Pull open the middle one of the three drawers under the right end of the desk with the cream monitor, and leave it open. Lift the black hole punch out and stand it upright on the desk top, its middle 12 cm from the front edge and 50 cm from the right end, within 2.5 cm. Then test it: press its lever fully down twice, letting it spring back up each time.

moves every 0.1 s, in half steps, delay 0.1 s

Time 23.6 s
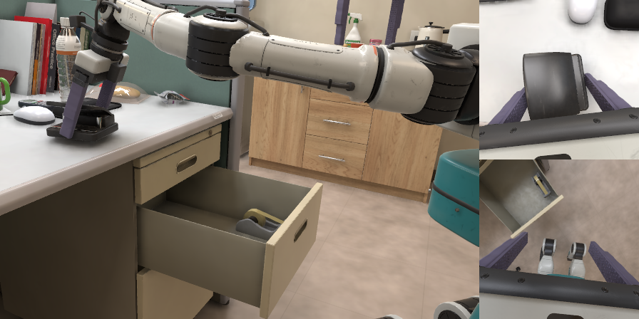C519 R570514503500600500594500534128e639474487 L415565471464593508522500598104e489513410

hold
hold
L500506500
L500516500
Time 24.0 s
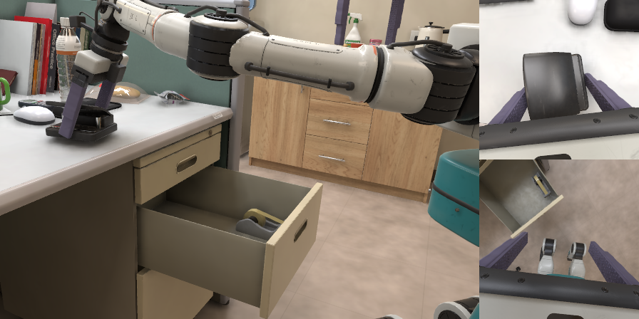C519 R570514503500600500594500534128e639474487 L414565471463593508522500598104e489513411

L500516500
L502512500500500500523
hold
hold
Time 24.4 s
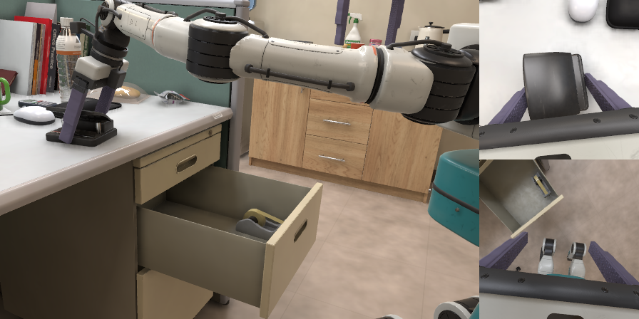C519 R570514503500600500594500534128e639474487 L414568471463593508522500598104e489514410

hold
L500496498
L500478500
L498454500
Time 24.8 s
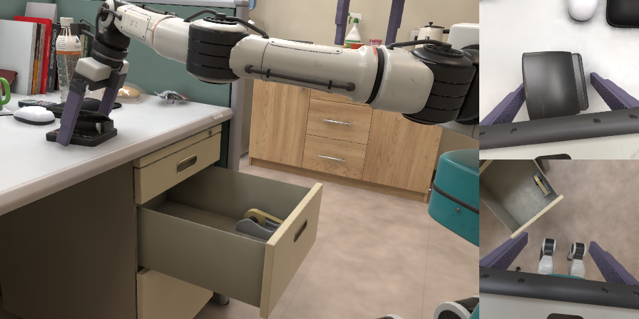C519 R570514503500600500594500534128e639474487 L415568471463593508522500598127e489514410

L500432500
L500420500500500500462
L500426498
L499440494500500500460
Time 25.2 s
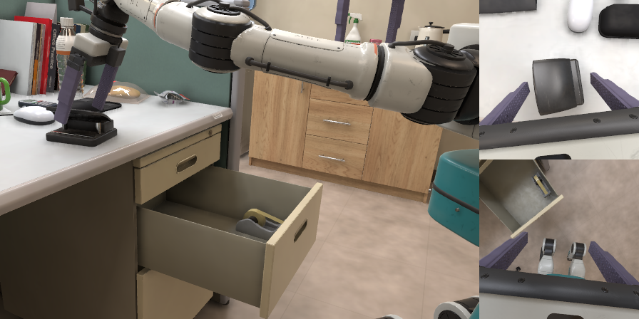C519 R570514503500600500594500534128e639474487 L414555471464593508522500598127e490510413

L496462483500500500460
L493482476500500500460
L493498474500500500460
L495502478500500500460
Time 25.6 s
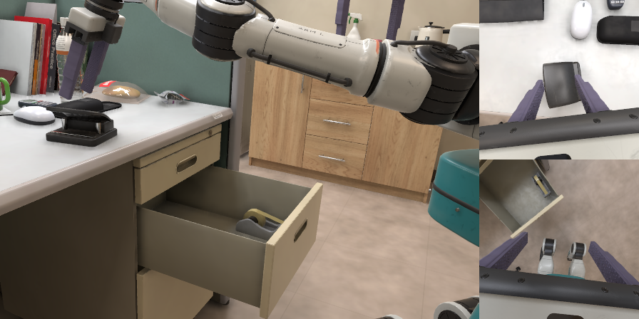C519 R570514503500600500594500534128e639474487 L414546468464593509522500597054e491506413

L495506485500500500465
L498508491e499498487
L499510496
L500508498
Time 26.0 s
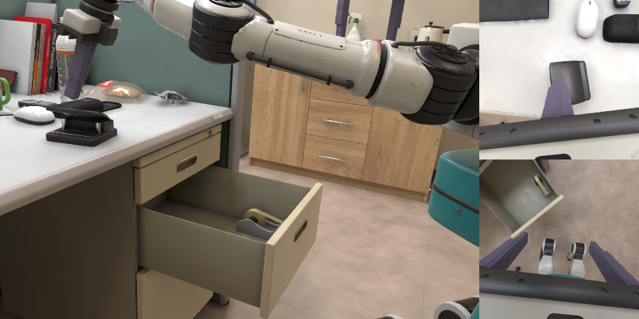C519 R570514503500600500594500534128e639474487 L413547464464593509522500597000e490507410

L500506500
hold
hold
L500514500
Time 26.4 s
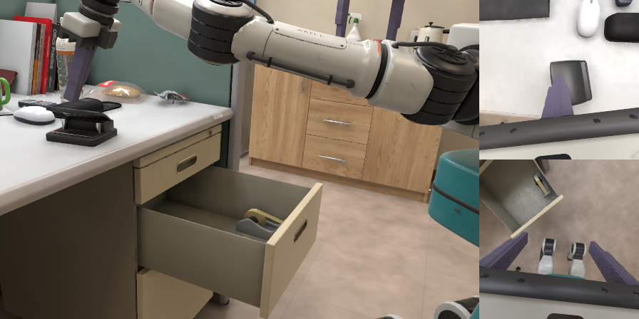C519 R570514503500600500594500534128e639474487 L413548464464593509522499597000e490507409

L500528500
L499532496
L499530494
L499530494
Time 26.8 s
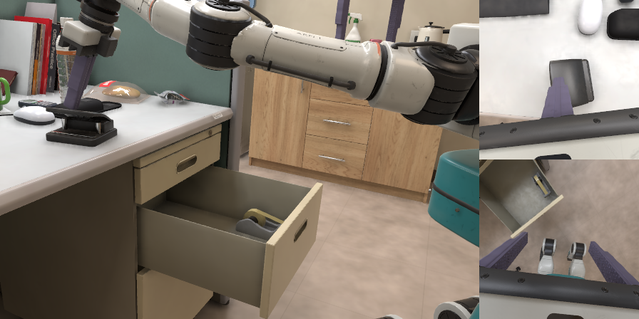C519 R570514503500600500594500534128e639474487 L413552463463593509522500597000e490509407

L499530496
L501528496
L500526498
L500524500498500498500
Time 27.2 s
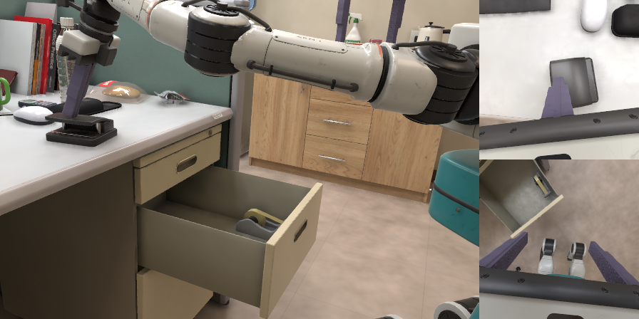C519 R571514503500600500594500534128e639474487 L412556462463592509522499597000e489511404

L500526500
hold
hold
L500514500
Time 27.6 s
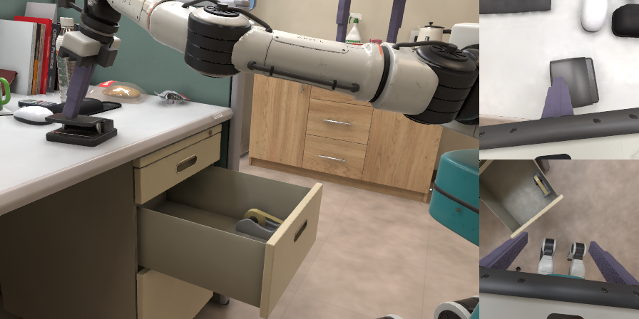C519 R571514503500600500594500534128e639474487 L412556462462592509522500597000e489511404

L502500502
L503482507
L502472509
L503472507
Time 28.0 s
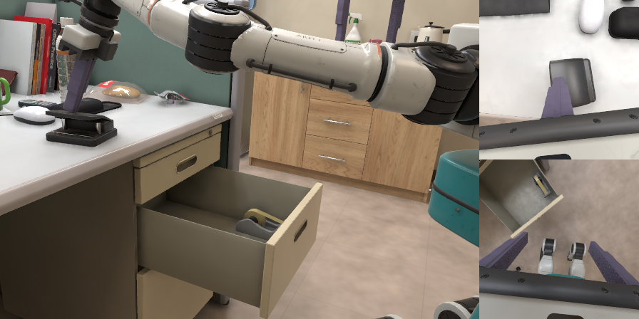C519 R570514503500600500594500534128e639474487 L413553463463593509523500597000e489510406

L502474502
L500484502
L500496502
L500512500
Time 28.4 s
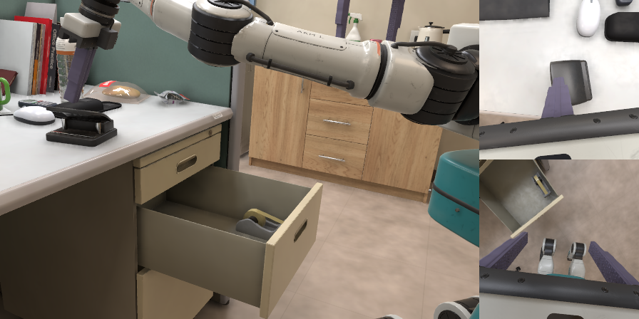C519 R570514503500600500594500534128e639474487 L413548464464593508522500597000e490508409

L500524500
L499530496
L497532493
L499532494
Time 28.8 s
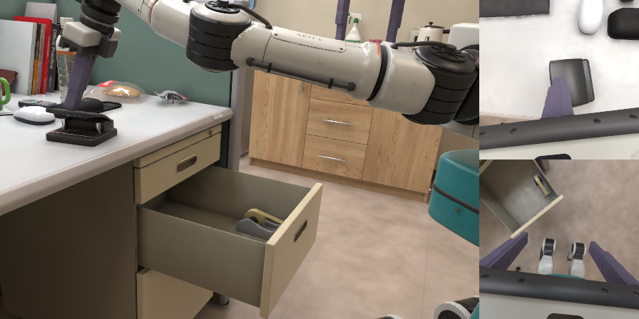C519 R570514503500600500594500534128e639474487 L413553463463593508522500597000e489510407

L499530496
L498526498
L500524498
L500526500
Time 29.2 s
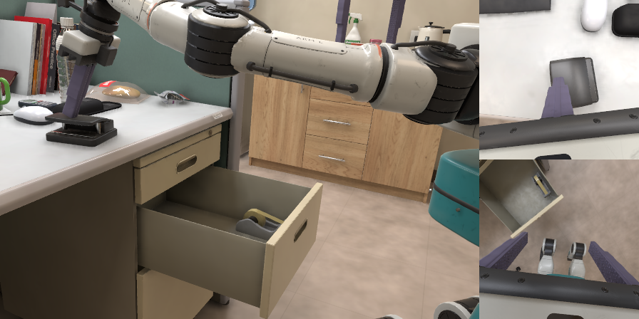C519 R571514503500600500594500534128e639474487 L412556462463592509522500597000e489512405

L500526500
hold
hold
L500514500
L500500502
